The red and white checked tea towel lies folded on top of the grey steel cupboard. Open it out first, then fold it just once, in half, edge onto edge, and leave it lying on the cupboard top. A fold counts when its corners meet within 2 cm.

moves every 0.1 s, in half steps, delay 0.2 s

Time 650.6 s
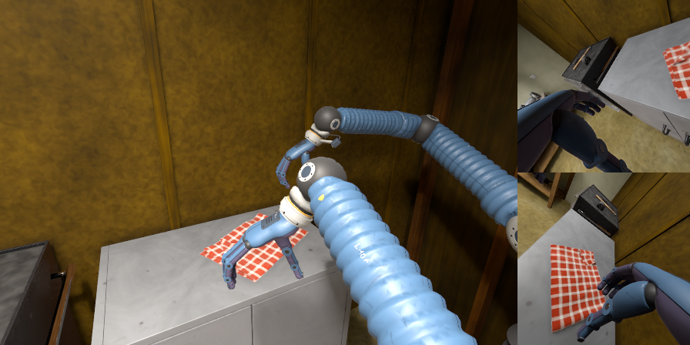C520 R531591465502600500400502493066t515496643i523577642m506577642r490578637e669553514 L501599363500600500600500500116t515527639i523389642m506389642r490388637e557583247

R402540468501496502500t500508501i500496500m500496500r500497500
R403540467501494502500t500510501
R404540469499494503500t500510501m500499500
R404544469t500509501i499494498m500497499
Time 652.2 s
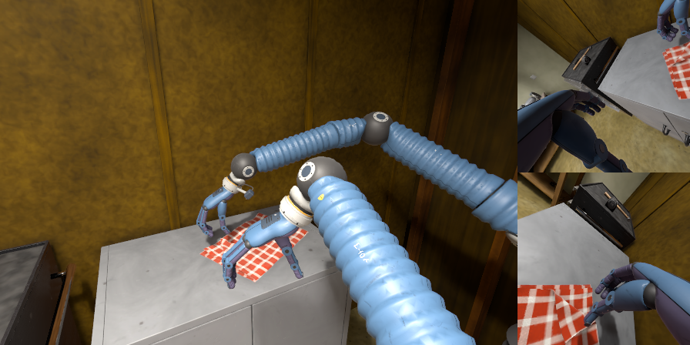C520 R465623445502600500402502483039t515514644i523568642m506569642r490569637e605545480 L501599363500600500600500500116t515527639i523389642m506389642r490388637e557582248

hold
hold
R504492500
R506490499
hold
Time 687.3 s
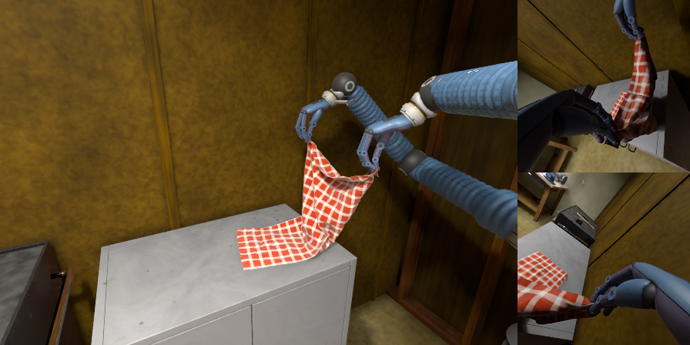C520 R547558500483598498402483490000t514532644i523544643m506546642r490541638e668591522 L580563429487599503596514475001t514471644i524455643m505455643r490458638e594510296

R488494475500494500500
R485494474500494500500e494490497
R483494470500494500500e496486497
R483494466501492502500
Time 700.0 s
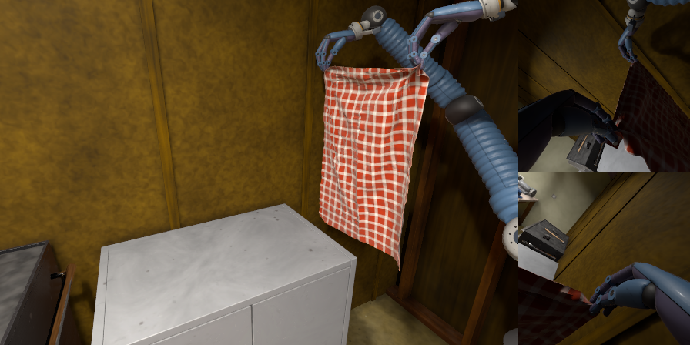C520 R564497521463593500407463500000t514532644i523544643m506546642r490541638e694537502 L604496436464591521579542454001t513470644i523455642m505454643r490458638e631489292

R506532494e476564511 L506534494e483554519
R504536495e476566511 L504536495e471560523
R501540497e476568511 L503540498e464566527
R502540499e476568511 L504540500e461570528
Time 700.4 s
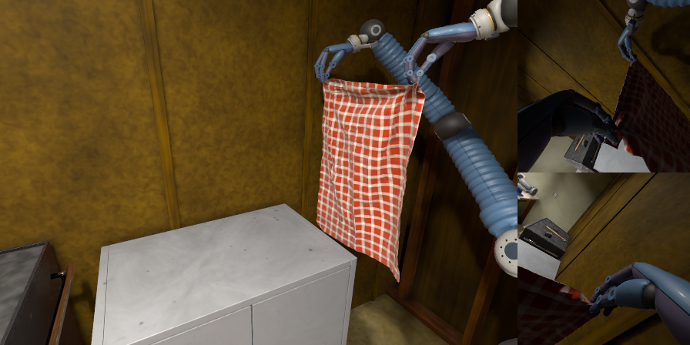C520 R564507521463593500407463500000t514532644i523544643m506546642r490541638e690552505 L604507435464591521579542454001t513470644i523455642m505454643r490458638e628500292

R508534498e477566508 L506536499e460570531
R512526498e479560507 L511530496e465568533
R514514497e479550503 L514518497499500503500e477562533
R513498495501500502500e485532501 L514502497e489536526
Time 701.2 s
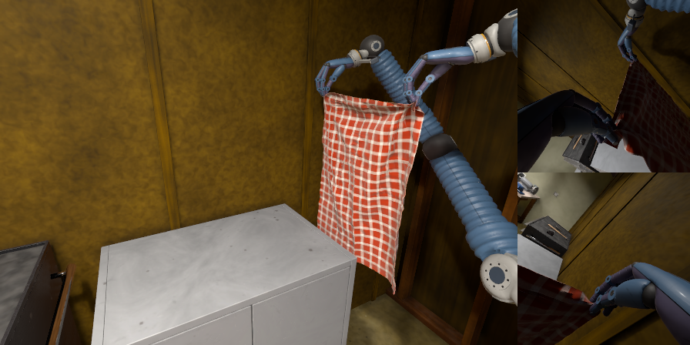C520 R566517521462593500407462500000t514532644i523544643m506546642r490541638e683571506 L605518436463591521578542454001t513470644i523455642m505454643r490458638e618521298

R497502499
L501498497
hold
hold
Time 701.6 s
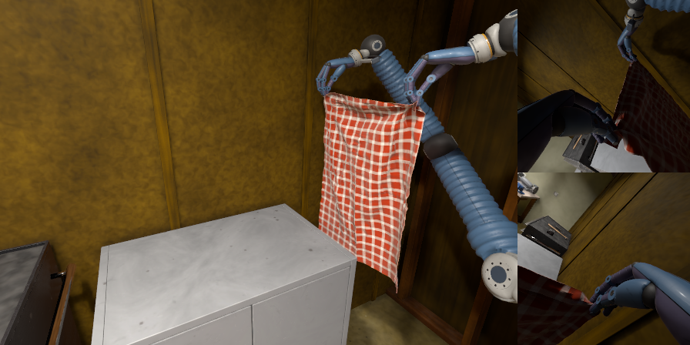C520 R566518521463593500407463500000t514532644i523544643m506546642r490541638e683571507 L605518436463591521578542454001t513470644i523455642m505454643r490458638e617521298

L503498496
hold
hold
R501496497
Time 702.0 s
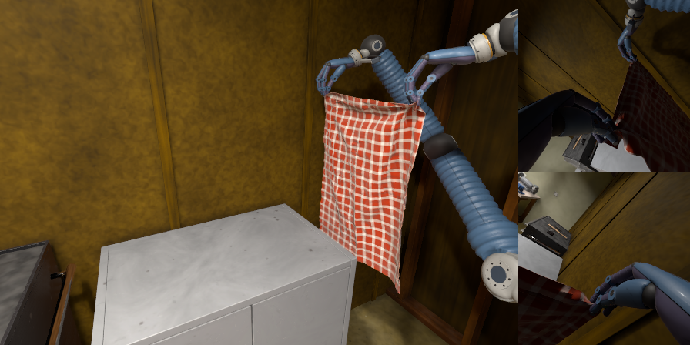C520 R567518521463593500407463500000t514532644i523544643m506546642r490541638e683571507 L606518436463591521578542454001t513470644i523455642m505454643r490458638e617521298

hold
hold
hold
R495510496500498500500 L495510496499500498500e496504505
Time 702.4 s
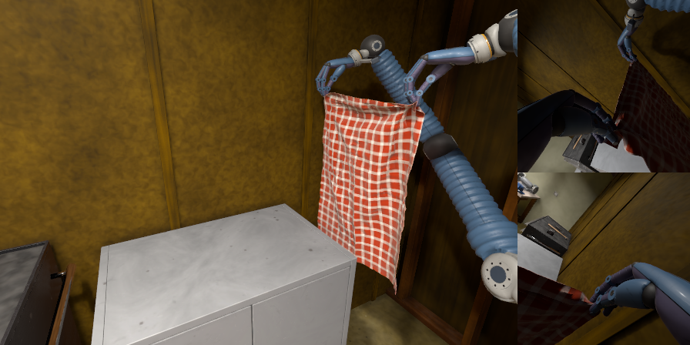C520 R566518521463593500407463500000t514532644i523544643m506546642r490541638e683571507 L606518436463591521578542454001t513470644i523455642m505454643r490458638e617521298

R486526496501498497500 L486526494497502495500e495504498
R472552495499496494500 L472550490494504489500e491502487
R460570490501496493500 L458568486492504486500e490502481
R452580487500496491500 L450578484491506484500e486504478
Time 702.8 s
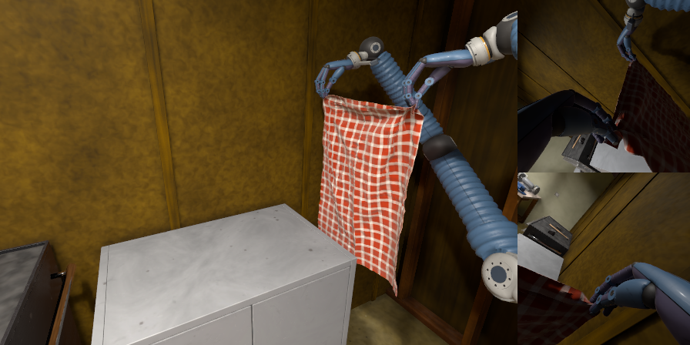C520 R564522521464593500407464499000t514532644i523544643m506546642r490541638e682574508 L604522435466592520579539453001t513470644i523455642m505454643r490458638e616521295

R449584485500496491500 L446584484491506484500e465518485
R443586483500494491500 L442584481492506486500e442530490
R439584483501496490500 L439584480492506486500e430540492
R438582481501496490500 L438582479492506489500e430544492
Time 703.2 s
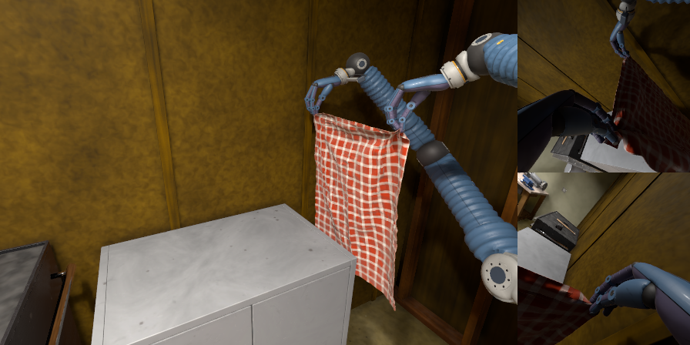C520 R555538519469595499405469497000t514532644i523544643m506546642r490541638e679579511 L594538433476596516580529448001t513470644i523455642m505454644r490458638e613522290

R437580480501496490500 L438580477493506490500e432546491
R436578478501498488500 L435578476493506490500e436548491
R432574475501498488500 L432578475493508490500e436550491
R428574473501498488500 L429574474495506491500e437552489
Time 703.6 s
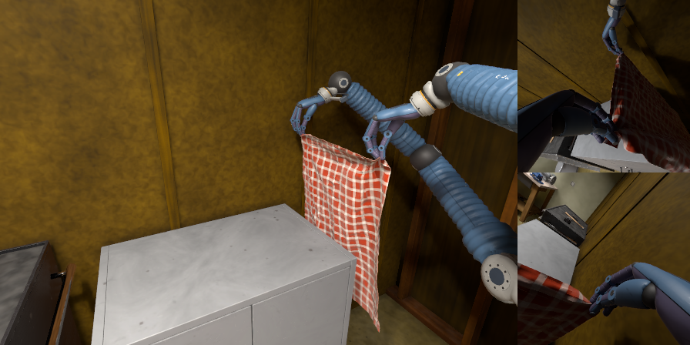C520 R542557515477597499403477493000t514532644i523544643m506546642r490541638e674583513 L581556428485598511580519443001t513470644i523455642m505454644r490458638e599530285

R428570473500498491500 L427572474493506492500e435556489
R428568471500498491500 L428570473494506494500e429568491
R425568470500498491500 L426568472494506494500e433570489
R421566468501498493500 L421566468497506495500e441564484
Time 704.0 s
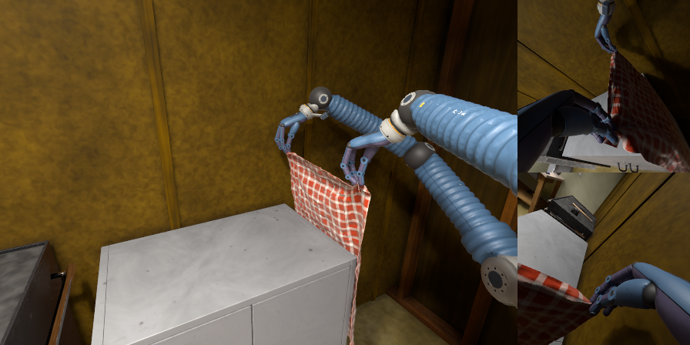C520 R525575509486599499401486492000t514532644i523544643m506546642r490541638e664578510 L564575423492600506578510438001t513470644i523455642m505454644r490458638e583543280

R422558465503500496500 L420562466498506496500e451556481
R422552465502500499500 L422556465499506498500e456554481
R422550465 L421552463499506498500e457554480
R419550464500500504500 L419548464500506500500e460554481
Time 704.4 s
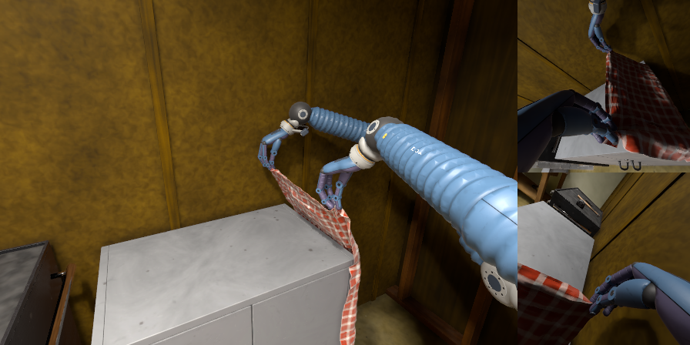C520 R508589503492600499401492491000t514532644i523544643m506546642r490541638e651573506 L548590416496600504575506434001t513470644i523455642m505454644r490458638e572555273

R420546461499500507500 L417544461500506500500e463554477
R420542461499502510500 L418544458500506500500e464556476
R421538459499502510500 L417540456e467554477
R420538457499502512500 L416538454501504502500e468556479
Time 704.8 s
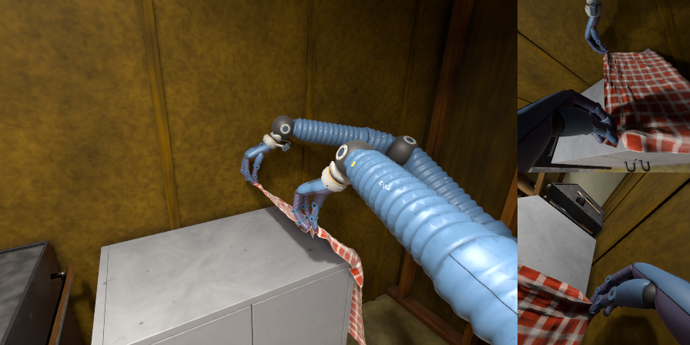C520 R493599497490599499401490491000t514532644i523544643m506546642r490541638e642571502 L532599410497600504572505431001t513470644i523455642m505454644r490458638e567563268

R420536457499502512500 L417536456501506502500e472552481
R418536458499502514500 L416536454m500507496
R417532456500502516500 L416532454500504500500
R417532456500502516500 L416532454
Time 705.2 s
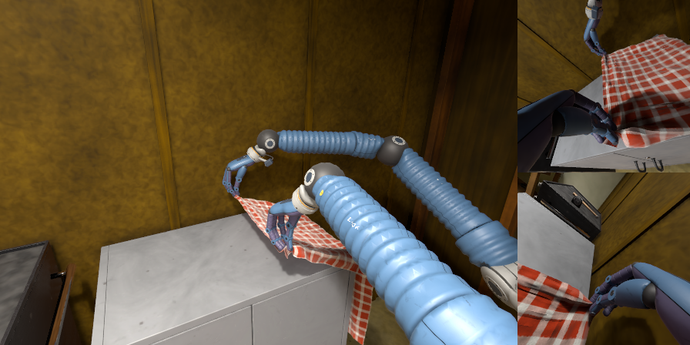C520 R475608488483599499402483492000t514532644i523544643m506546642r490541638e629570497 L514608401497600504570505429001t513470644i523455642m505454644r490458638e561573261

R417530456500502516500 L416530454500504500500e480546493
R418530458500502516500 L416528454
R421526459500502516500 L420524457
R427524462500502516500 L425524463502500504500
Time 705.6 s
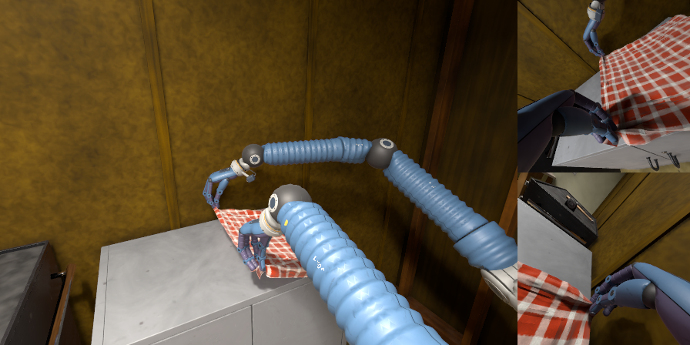C520 R453617478472596498404472494000t514532644i523544643m506546642r490541638e612571488 L493617390498600504568505426001t513470644i523455642m506454644r490458638e556584256

R435520467499502514500 L432520466e486534508
R440516469499502514500 L437518468502500504500
R440516469500502516500 L439516467502500504500
R437518468502504517500e438514452 L439518467503500505500
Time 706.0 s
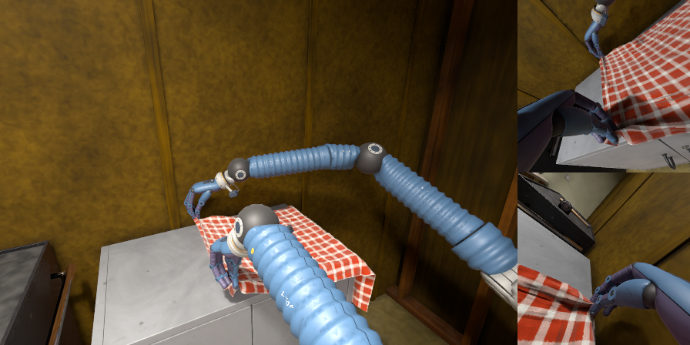C520 R437622471462593498407462496000t514532644i523544643m506546642r490541638e601574481 L477622383497600505567506426001t513470644i523455642m506454644r490458638e554591256

R437520468501504518500e433514447 L436516466505500504500
R437514468501504518500 L436514466505500504500
R441516470501504518500 L442514468506500506500
R456510478501504515500 L458510477
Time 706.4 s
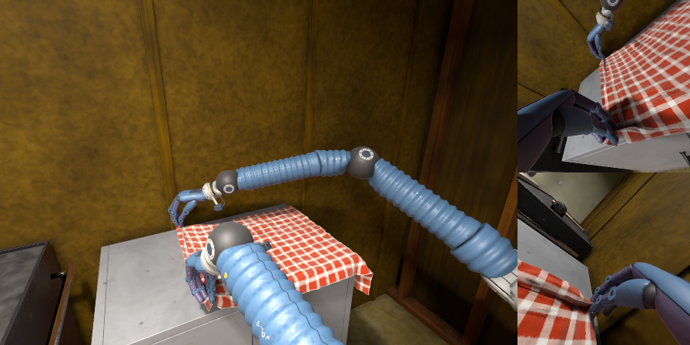C520 R423627465452588499412452498000t514532644i523544643m506546643r490541638e590574471 L463627377494600507567509426001t513470644i523455642m506454644r490458638e551598255

R475504486501502511500 L474506485502498504500
R484496491500502509500 L484498491502500504500e496510514
R485500490501502506500e470526482 L485498490502500504500
R483502486501502506500e472534490 L483502486
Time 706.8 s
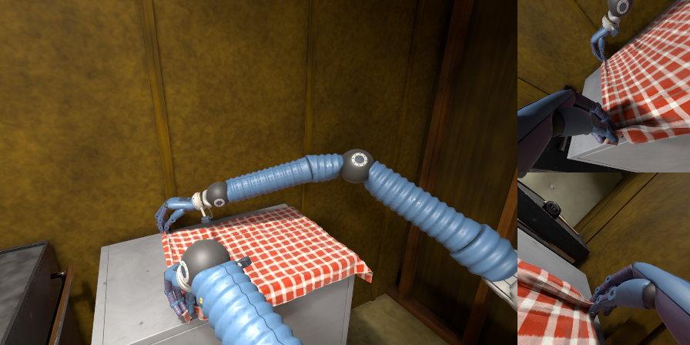C520 R414629461444583500417444499000t514532644i523544643m506546643r490541638e583573462 L455629373491599510567513427001t513470644i523455642m506454644r490458638e550601255

R484504488501502506500e475540500 L483502489503500501500
R482508483499502507500e474558512 L480504488504500503500
R476506481500502509500e472586529 L476504486505500504500
R471508484501502511500e470598525 L470504482
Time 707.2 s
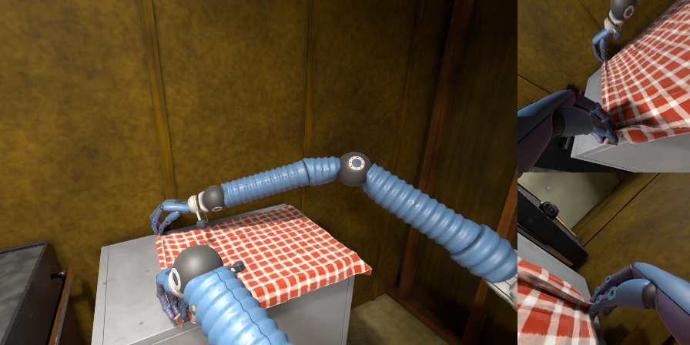C520 R410630459441581501419441499000t514532644i523544643m506546643r490541638e581576461 L451630371490599511566515427001t513470644i523455642m506453644r490458638e550602255

R467504486500502513500e465594512 L467504481504498503500
R459508479500502516500e456598494 L461506478505500504500
R447508474500504521500 L448506471507500508500
R447510474501504520500 L449510473507500505500
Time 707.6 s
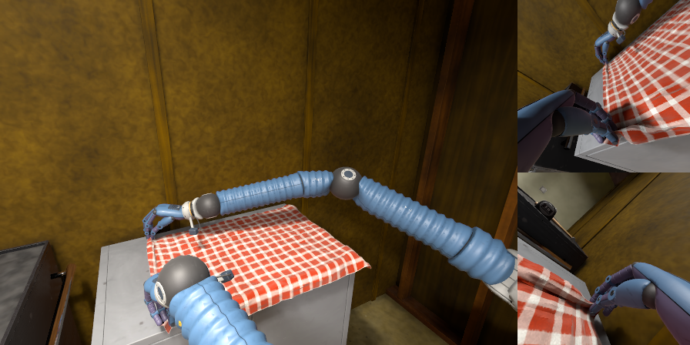C520 R401632456435576502424435501000t514532644i523544643m506546643r490541638e575596467 L443632368488598514566518427001t513470644i523455642m506454644r490458638e549606256

R458512482501504515500 L459510479505500504500
R475500488499502512500 L477500487
L496492493502498504500
hold
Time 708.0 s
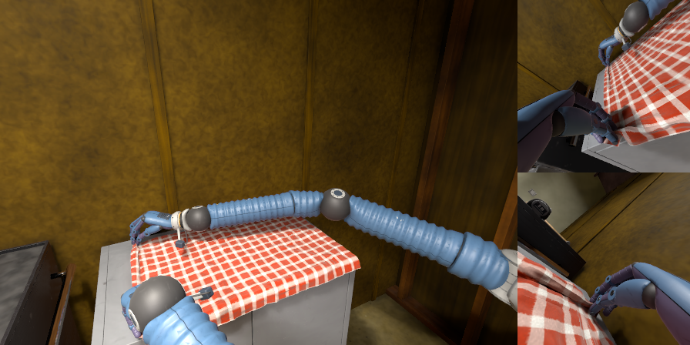C520 R392635452427569504431427503000t514532644i523544643m506546643r490541638e569611465 L434635364485597518565523428001t513470644i523455642m506454644r490458638e548610258

R502496495 L503496496
hold
hold
hold
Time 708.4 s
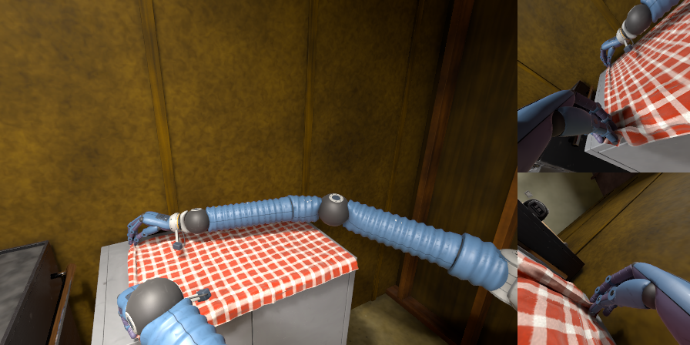C520 R390634451426567503433426503000t514532644i523544643m506546643r490541638e568614464 L432634363484597518566525429001t513470644i523455642m506454644r490458638e548611258

R504494498 L505494497
hold
hold
Rt502514499r500501500 Lt503485499
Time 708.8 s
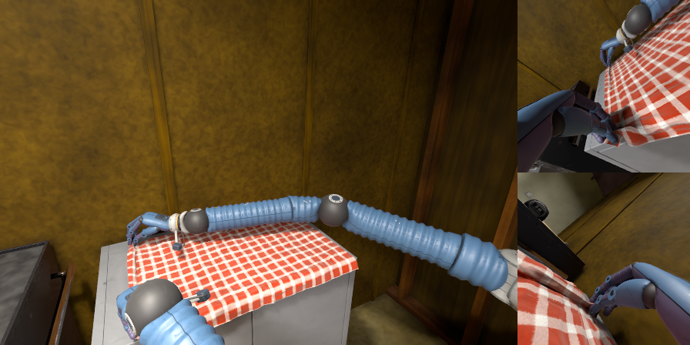C520 R390634451426567503433425503000t514532644i523544643m506546643r490541638e568614464 L432634363484597518566525429001t513470644i523455642m506454644r490458638e548611258

Rt502507500i499498498m500502499r500506500 Lt502492500i500501498m500501497r499494501
Rt501494501i500512499m500512500r500517501 Lt502504501i501488500m500489499r499483501
Rt501485500i501522500m500514499r500521501 Lt502513500i500481500m500486498r500479501
R504496498t501483500i500520499m500516500r500513499 Lt501515500i500482500m500484499r501488499
Ri499510500r500509499 Li500491500m500490500r501491499
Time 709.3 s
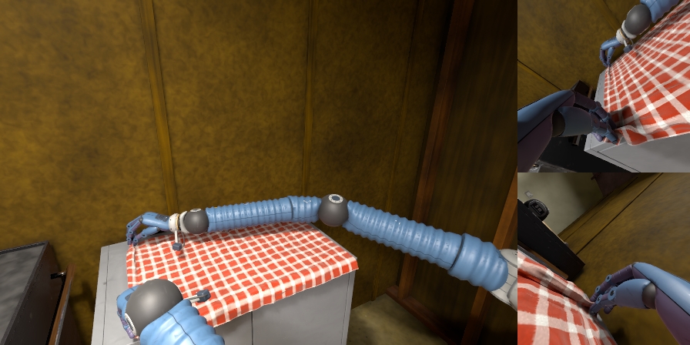C520 R390634451426567503433426503001t514533644i523548643m506551642r489549638e568614464 L433634363484597518566524429004t514469644i523451642m506449643r489450638e548611258

Rt500489499m500505500
Rt500489499 Lt500501500
Rt499488499
Rt499487499
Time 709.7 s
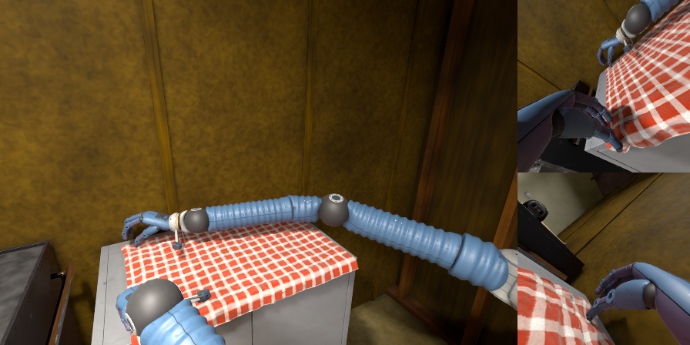C520 R390634451425567503434425503028t515523645i523567643m506566642r489566637e568614464 L433634363484597518566524429034t515483644i523434642m506434642r490434638e548611258

Rt499486498
Rt499485498
Rt499485498
Rt499484498
Rt499484497
Rt499483497
Rt499483497
Rt499483497
Rt499482497
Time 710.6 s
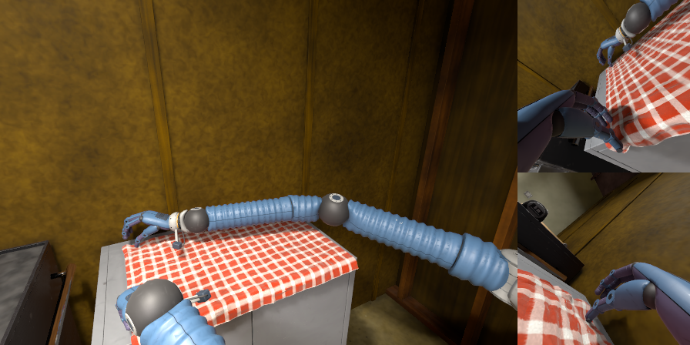C520 R390633451425567503434425503032t515520645i523566643m506566642r489567637e568614464 L433634363484597518566524429035t515484644i523434642m506434642r490433638e548611258

hold
Rt499481496 L503494501
hold
Rt500481496 L502494499
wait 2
Rt499481496 L502496499
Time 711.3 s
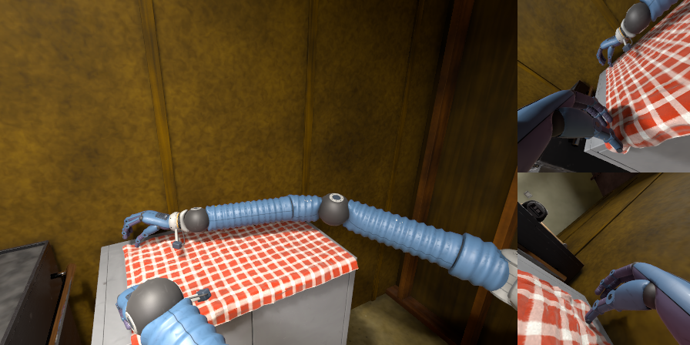C520 R390633451425567503434425503033t515518645i523566643m506566642r489567637e568614464 L433634363484597518566524429035t515484644i523434642m506434642r490433638e548611258

R501500497501500497500 L501488497
R501486497t499480496 L498472496
R503472496500500496500 L501460497
R509464500500500491500t500487496e491448466 L504458500500500500500
R515456503501500488500t500493497 L509460500499498498500
